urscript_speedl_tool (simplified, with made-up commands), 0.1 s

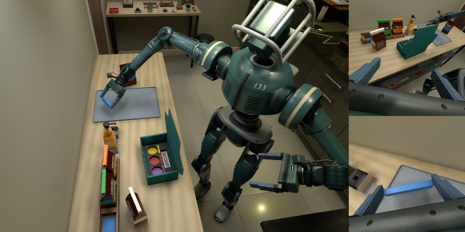R -351 904 989, -57 63 -52, -68 -1 73, 103. L 307 646 395, -77 51 39, 45 0 89, 110. Base. Camera 997, 3 72 70, 100 -5 0

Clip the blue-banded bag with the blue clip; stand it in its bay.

right: speedl(in_tool([0.098, 0.056, -0.075, -0.48, 0.19, 0.51]), a=5)
right: rq_move(40)
left: speedl(in_tool([0.000, 0.000, 0.000, 0.00, 0.00, 0.00]), a=5)
left: rq_move(0)
set_base([0.000, 0.000, 0.00])
